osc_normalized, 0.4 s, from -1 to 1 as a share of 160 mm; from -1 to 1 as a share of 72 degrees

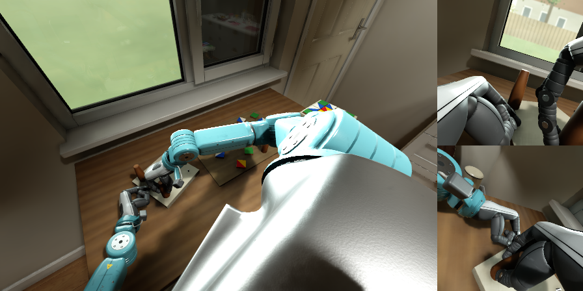R 422 -216 850, -8 5 -100, 91 41 -5, 19, tips 16 30 124, 21 63 125, 5 65 125. L 501 -199 810, 13 -88 -46, -99 -6 -16, 0, tips 21 -44 80, 19 -41 121, 6 -43 74. Base. Head -57 47. Camera 103 -66 1382, 37 -58 -73, -84 -54 0

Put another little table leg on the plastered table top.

[0.007, -0.009, 0.000, -0.002, 0.000, -0.605, 0.93, -0.008, 0.005, -0.006, 0.002, -0.007, -0.002, 0.000, 0.000, 0.000, 0.000, 0.000, 0.000, 0.000, 0.000, 0.000, 1.00, 0.000, 0.000, 0.000, 0.000, 0.000, 0.000, 0.000, 0.000, 0.000, 0.000, 0.000, 0.000, 0.000, 0.000]
